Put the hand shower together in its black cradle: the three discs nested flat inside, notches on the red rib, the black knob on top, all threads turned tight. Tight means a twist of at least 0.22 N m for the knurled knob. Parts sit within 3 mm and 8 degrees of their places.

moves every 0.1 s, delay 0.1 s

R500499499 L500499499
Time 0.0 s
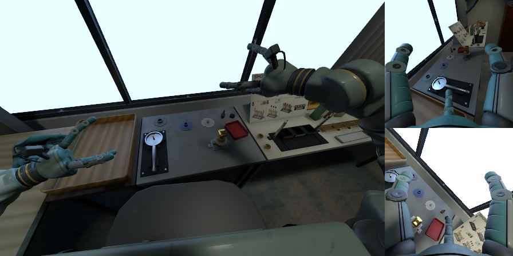C549 R541551351447529580581491558142t500418647i571541647m429541647e631568287 L431587309579507561561473425142t500582647i571459647m429459647e375606207

B500501504
B501502514
B503505529
B504507543
B505510554
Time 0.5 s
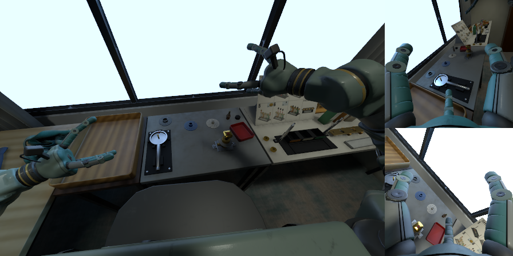C549 R541552351447529580581491558142t500418647i571541647m429541647e632568285 L430587309579507561561473425142t500582647i571459647m429459647e374606209

B505511563
B506512569
B506513573
B506513574
B506513571
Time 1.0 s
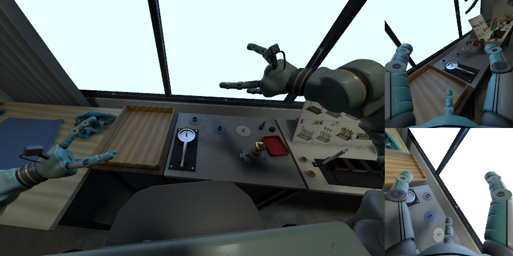C549 R541552351447529579581491558142t500418647i571541647m429541647e634568283 L430587309579507561561472425142t500582647i571459647m429459647e375606210

B506512566
B505510558
B504508547
B503506535
B502504521
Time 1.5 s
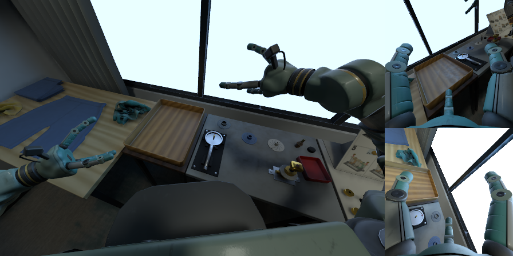C549 R541552351447529580581491558142t500418647i571541647m429541647e633568285 L431587309579507561561472425142t500582647i571459647m429459647e376606208

hold
hold
hold
hold
R500499499
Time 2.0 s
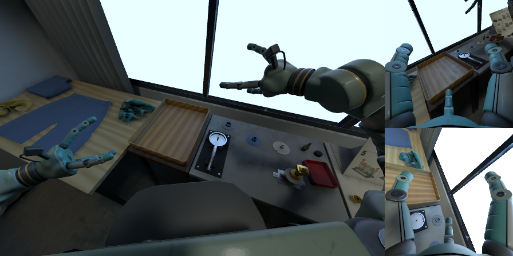C549 R541551351447529580581491558142t500418647i571541647m429541647e631568287 L430587309579507561561472425142t500582647i571459647m429459647e375606207

hold
hold
hold
R500498499499500499500t500502500i499499500m501499500
R499498499498501497500t500510500i492495500m508495500
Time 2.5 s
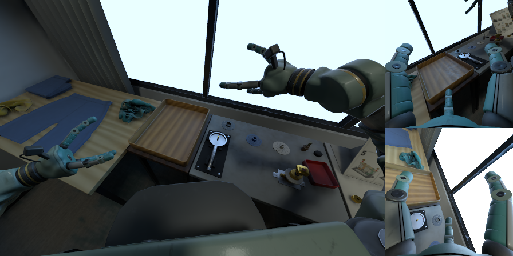C549 R541552351447529580581491558142t500418647i571541647m429541647e631568287 L430587309579507561561472425142t500582647i571459647m429459647e375606207

R498497500495502492500t500512500i490494500m510494500
R497496501491504485500t500510500i491495500m509495500
R500495502487505478500t500507499i491495499m509495499
R505495502483506472500t500506500i491495500m509495500
R519497501480508466500t500505500i491495500m510495500
